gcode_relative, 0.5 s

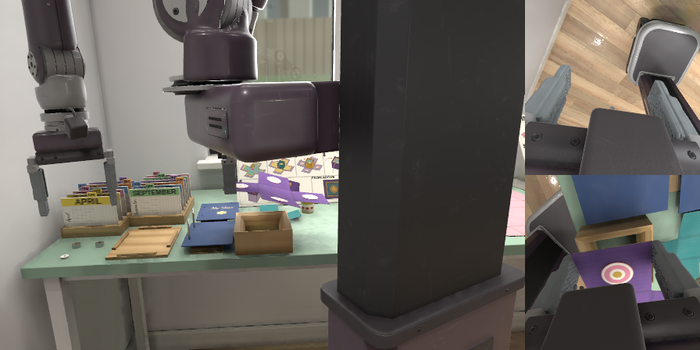R 371 59 160, 0 -1 -100, 92 -40 0, 87. L 233 384 205, 0 0 -100, 0 -100 0, 94. Base. Camera -410 345 375, 88 -42 -23, -44 -90 -3

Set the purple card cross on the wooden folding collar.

T1 G91 G1 X-0.6 Y-1.7 Z0.4 A0.0 B0.0 C0.0 S83.3
T2 G91 G1 X-0.7 Y-1.9 Z1.4
M100 (base) 13.8 30.7 -0.1
